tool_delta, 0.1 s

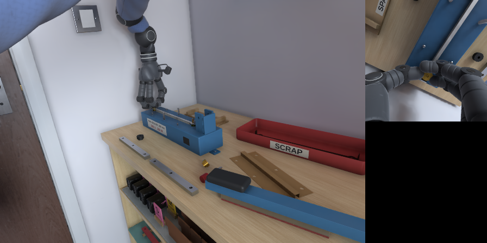R -132 265 906, 0 100 0, -46 0 -89, 0, tips 0 -15 157, 15 -2 154, -15 17 159. Camera 339, -3 35 94, 100 10 0

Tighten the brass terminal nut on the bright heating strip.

R500504500500500543499t500518489i500496498m500482491
